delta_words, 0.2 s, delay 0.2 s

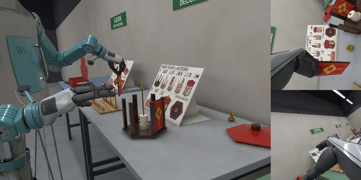R -105 120 546, 76 13 64, 62 -43 -66, 96, tips 15 -12 123, 21 106 124, 4 106 125. L -99 128 1198, 12 81 57, -99 8 9, 1, tips 16 -37 125, 22 -52 126, 4 -55 125. Base. Camera 385, -1 19 98, 100 7 0

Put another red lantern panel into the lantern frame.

R right 0 L right 32 up 16 near 39 tipnear 1 cw 18 close 1t501495499i499504499m500501500 B500500500
